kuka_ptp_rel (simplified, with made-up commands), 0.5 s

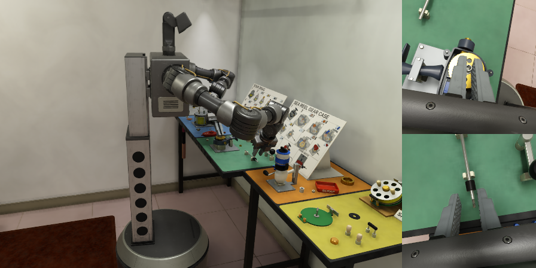R joints 63 56 -70 105 -71 11 -143, 456 -266 60, -8 52 -85, 99 15 0, 24. L joints 77 16 -105 135 -39 -45 -75, 318 -57 91, 15 -68 -71, -98 -22 1, 8. Torso joints 724. Base. Camera -48 -1564 642, 16 93 -34, 99 -16 2

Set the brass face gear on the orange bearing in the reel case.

R: PTP_REL {A1 0.02, A2 -0.05, A3 -0.02, A4 -0.12, A5 -0.02, A6 0.03, A7 -0.05}
L: PTP_REL {A1 -1.42, A2 0.63, A3 0.08, A4 -0.61, A5 0.72, A6 -0.10, A7 -2.15}
L: GRIP(0.1)
